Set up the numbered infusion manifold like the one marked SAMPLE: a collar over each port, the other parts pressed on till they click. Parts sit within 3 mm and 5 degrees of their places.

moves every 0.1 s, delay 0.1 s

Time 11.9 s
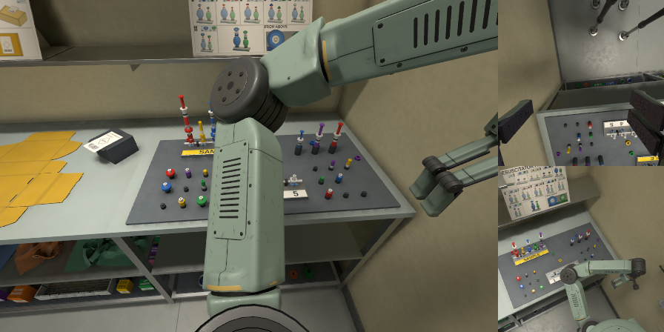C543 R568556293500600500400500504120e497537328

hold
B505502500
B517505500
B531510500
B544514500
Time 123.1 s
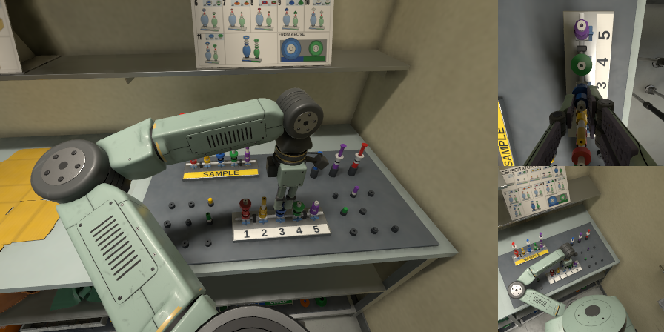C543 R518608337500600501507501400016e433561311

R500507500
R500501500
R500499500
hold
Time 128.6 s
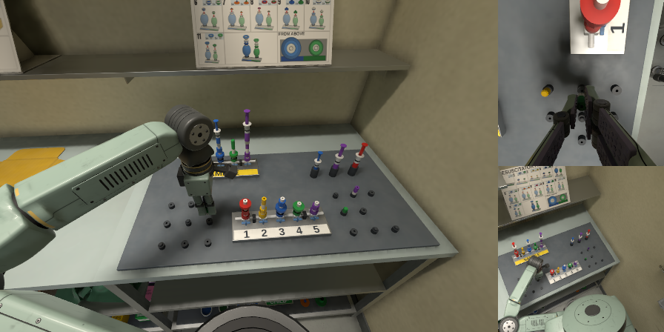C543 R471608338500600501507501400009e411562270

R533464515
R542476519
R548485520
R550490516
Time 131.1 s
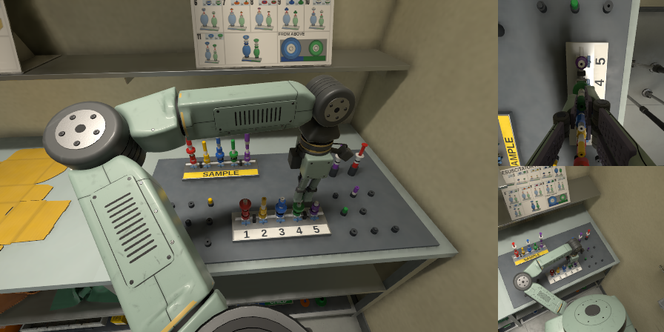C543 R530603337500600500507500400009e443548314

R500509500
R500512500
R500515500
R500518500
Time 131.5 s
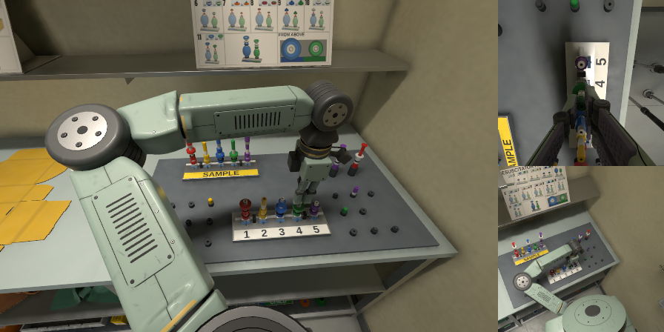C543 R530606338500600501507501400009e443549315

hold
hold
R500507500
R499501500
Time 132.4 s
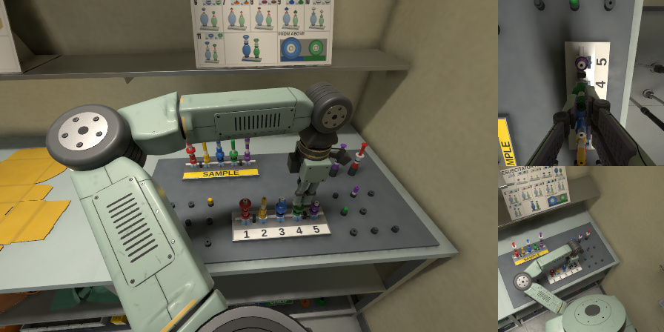C543 R530606338500600500507500400009e443549314

hold
hold
hold
hold
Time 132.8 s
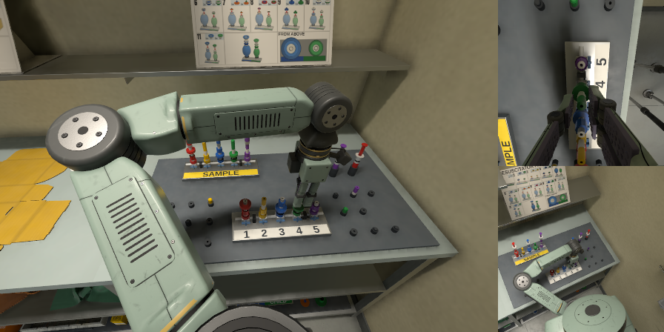C543 R530606338500600500507500400020e443548314

R500494500
R500483500
R505478502e506495502
R514481506e515504514
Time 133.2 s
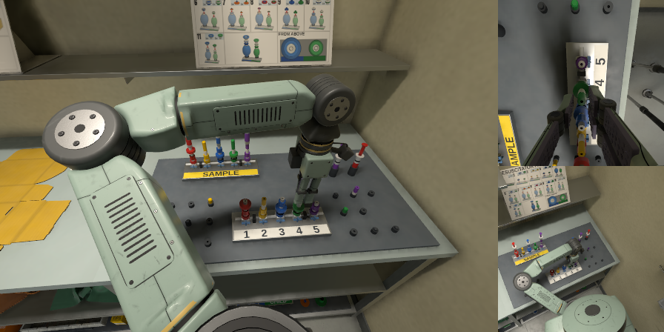C543 R531599338500600500507500400020e444547314

R526492512e526508523
R538502518e537503526
R545508520e543501526
R548511521
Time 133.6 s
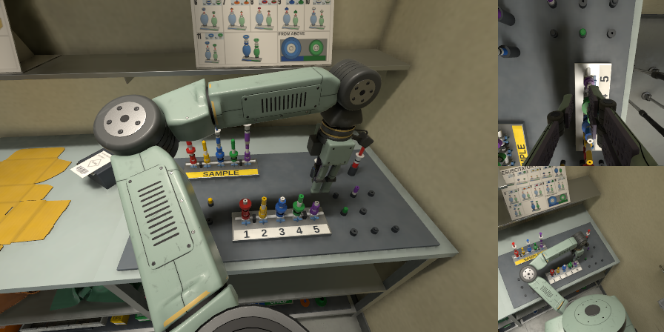C543 R549600346500600500507500400020e459549325

R548514522
R547514522
R547515522
R545516521
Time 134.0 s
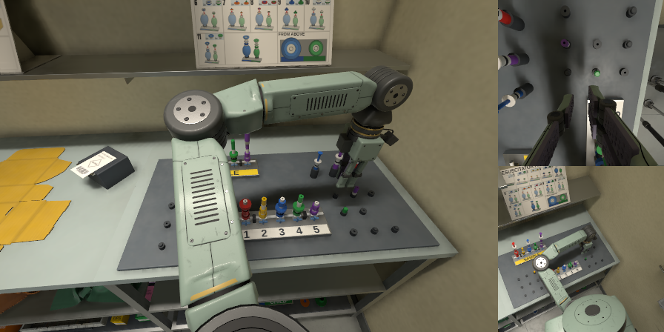C543 R567605354499600499507499400020e480551333

R540519518
R531520514
R521519510
R510515506
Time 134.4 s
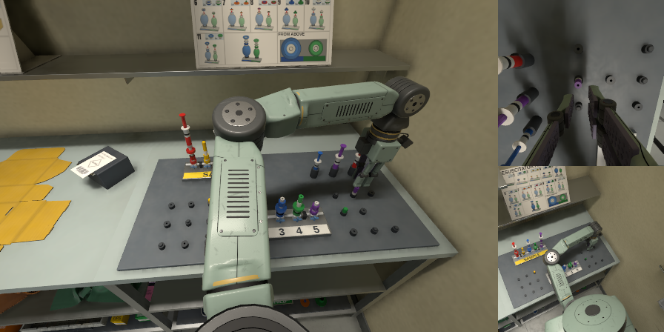C543 R581613360499600500507500400020e494556336

R503510502
R501506500
R500503500
hold
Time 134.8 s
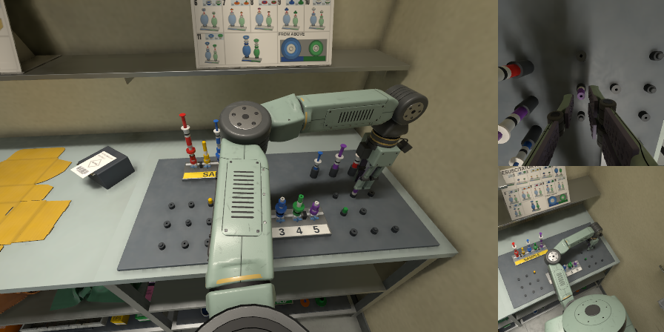C543 R581616361500600500507500400020e495558337

hold
hold
R500511500
R500520500500500500497
R500520501
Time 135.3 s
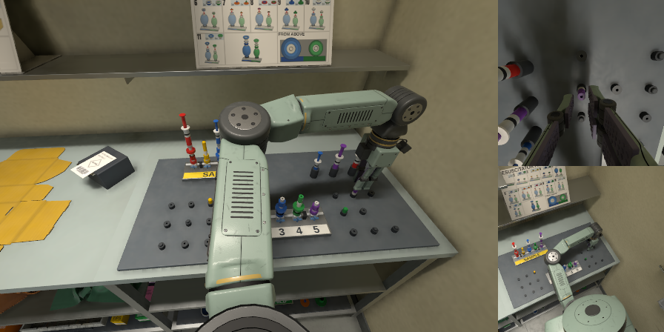C543 R581619361500600500507500400020e494560337

R500512500
R501506499
R500502500
hold
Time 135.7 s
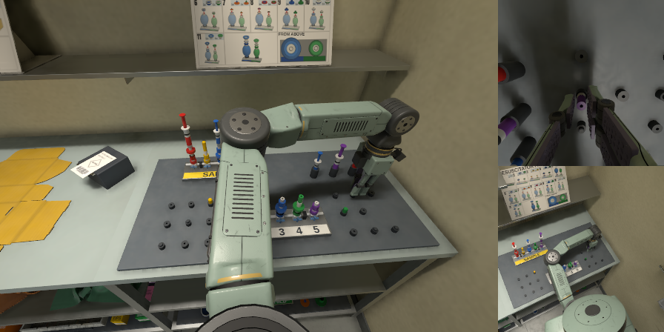C543 R582624361500600500507500400017e494562338

R500500500500500500482
hold
R500500500
hold
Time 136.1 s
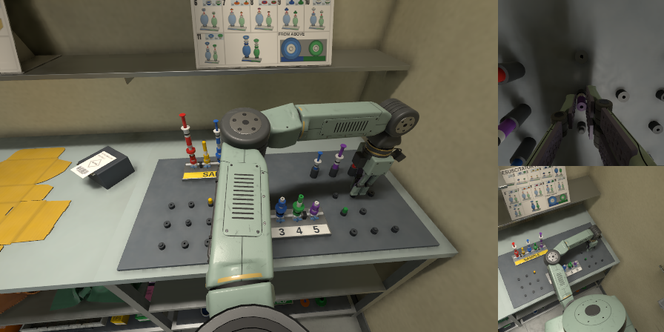C543 R582624361500600500507500400010e494562338

hold
hold
hold
hold
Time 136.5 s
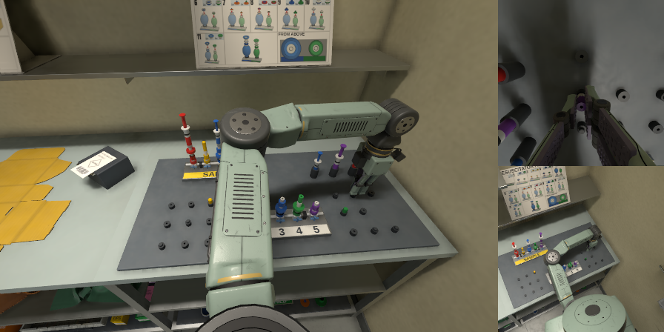C543 R582624361500600500507500400010e494562338

R500498500
R500490500
R498481499
R489478493
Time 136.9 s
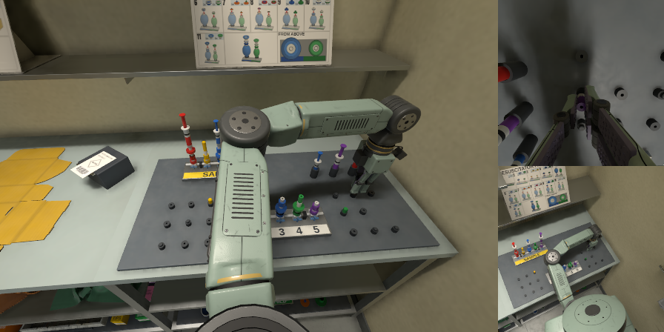C543 R581620361500600500507500400009e494559337

R478477487
R468478483
R462477479
R460477477
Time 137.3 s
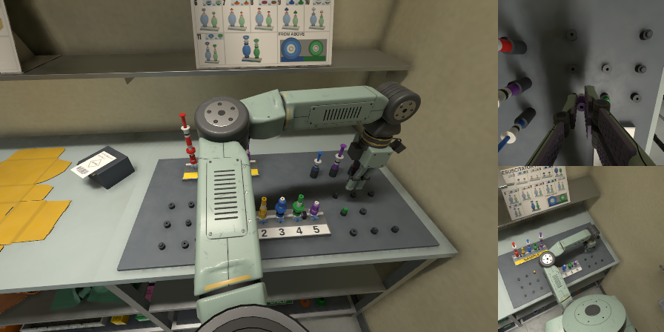C543 R569610354500600501507501400009e480553334

R458478476
R460480477
R461481478
R466485481
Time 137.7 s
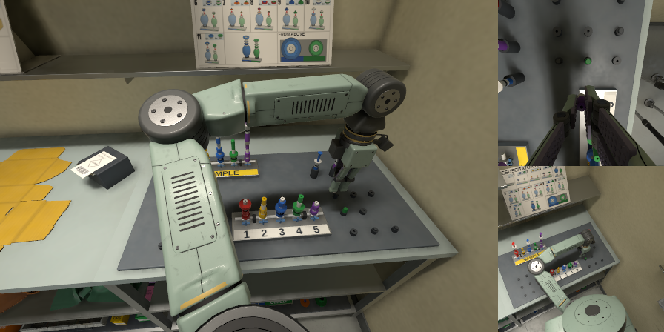C543 R551601344501600501507501400009e463548326

R472489484
R482496489
R489501494
R495503498
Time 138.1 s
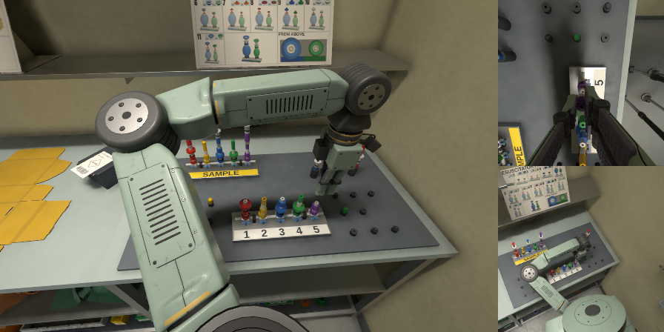C543 R542598339500600500507500400009e454547321

R499503500
hold
hold
hold
R501506500
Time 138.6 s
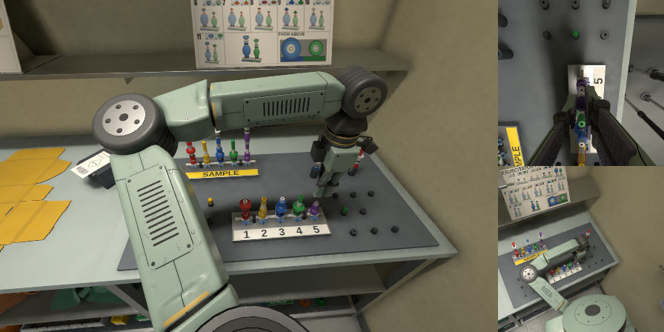C543 R542599339500600500507500400009e454548321

R501512499
R500512499
R500508500
R500506500
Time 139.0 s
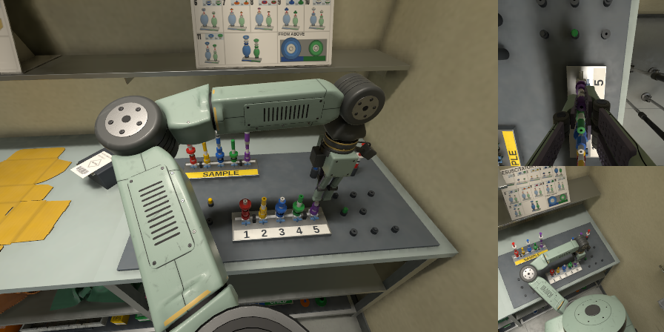C543 R542603338500600500507500400009e454549322

R500506500
R500509500
R500512500
R500515500
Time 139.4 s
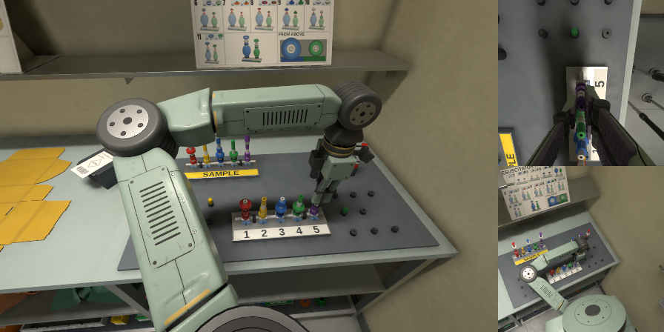C543 R542605339500600501507501400009e454550323

R500517500
R500514500
R500513500
R500506500
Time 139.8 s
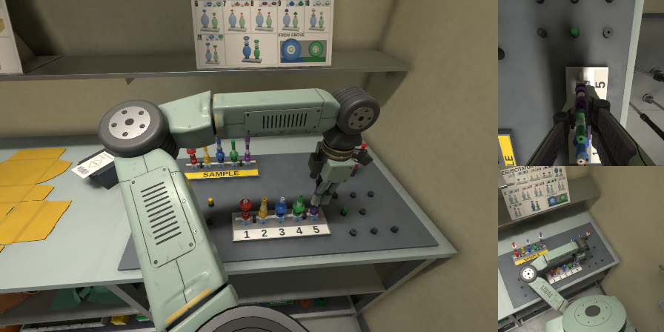C543 R542607339500600501507501400009e454551323

R500500500
R500499500
hold
hold
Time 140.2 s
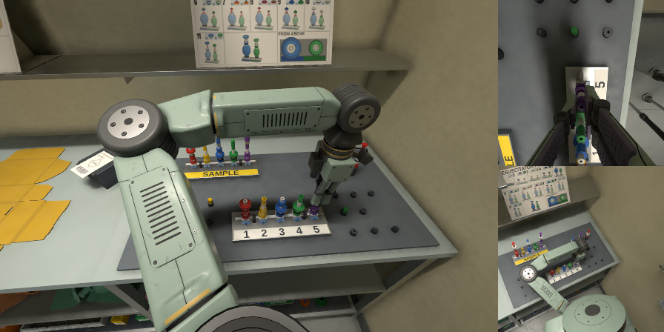C543 R542606338500600500507500400009e454551322

R500499500500500500511
hold
hold
hold
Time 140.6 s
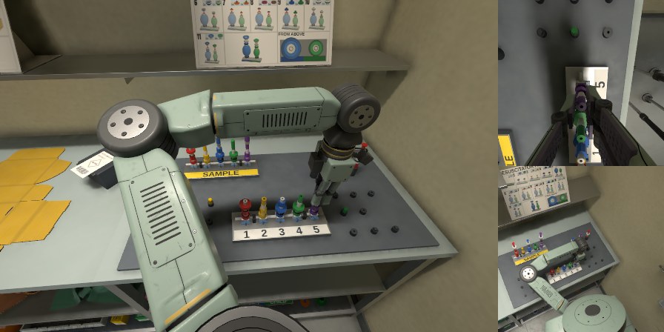C543 R542606338500600500507500400020e453551322

hold
hold
R500494500
R500483500
R505478501
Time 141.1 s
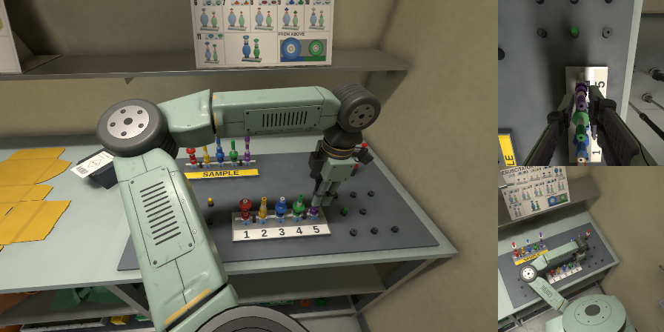C543 R542603338500600500507500400020e454549322

R515480503
R529490506
R542502509
R546517510
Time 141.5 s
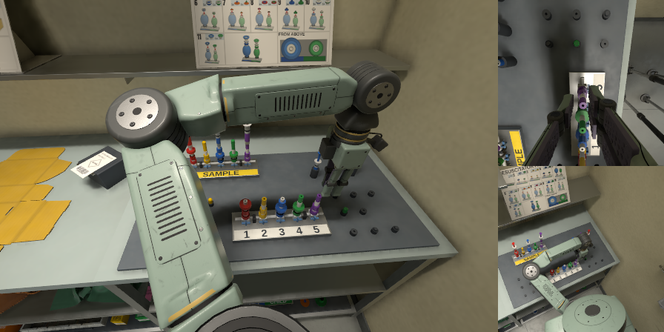C543 R551598340500600500507500400020e465546326

R541531509
R529538506
R517539503
R507531502
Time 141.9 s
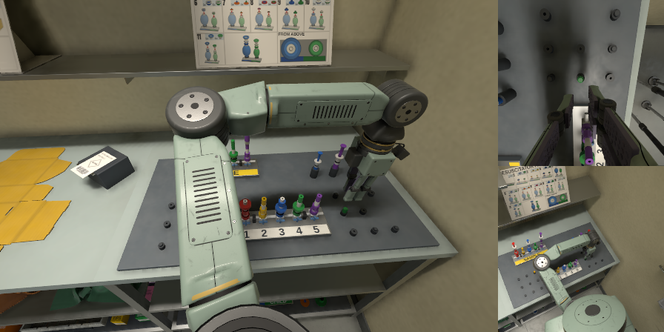C543 R567611343499600500507500400020e478552333

R502522501
R500513500
R500507500
hold
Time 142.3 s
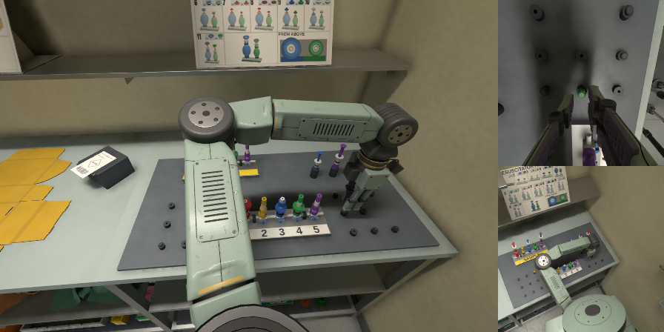C543 R568619344500600500507500400020e478555334

hold
hold
R500508500
R500516500500500500497
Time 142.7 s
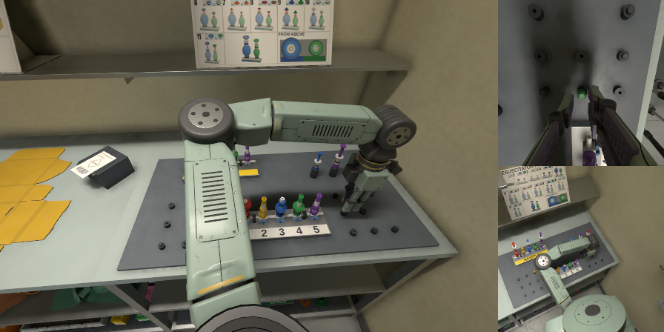C543 R568621344500600500507500400020e478555334

R500516500
R501510499
R500505499
hold
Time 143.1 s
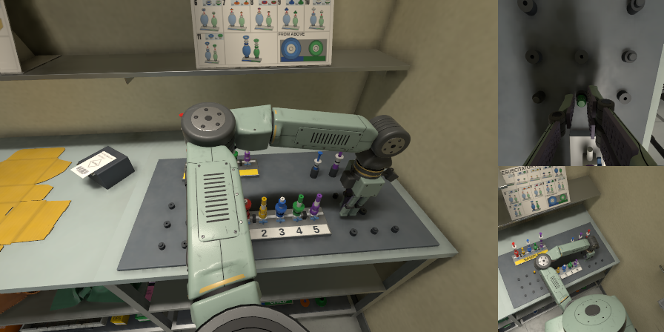C543 R568626343500600500507500400017e478558335

hold
R500500500500500500482
hold
hold
hold
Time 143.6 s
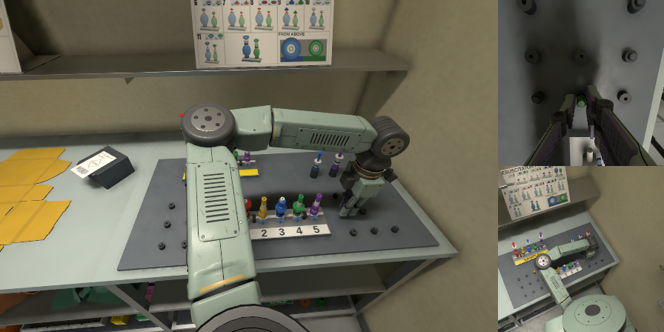C543 R568626343500600500507500400010e478558335

hold
hold
hold
hold
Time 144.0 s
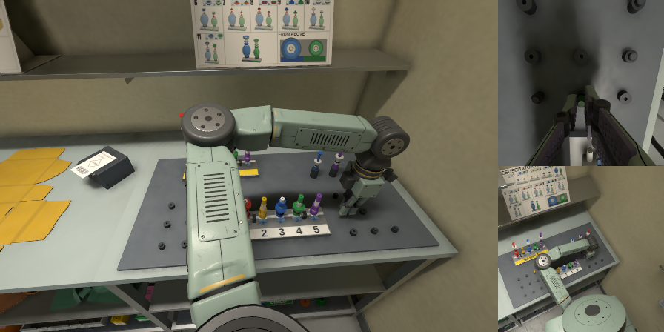C543 R568626343500600500507500400009e478558335

R500498500
R500490500
R500479500
R498467500
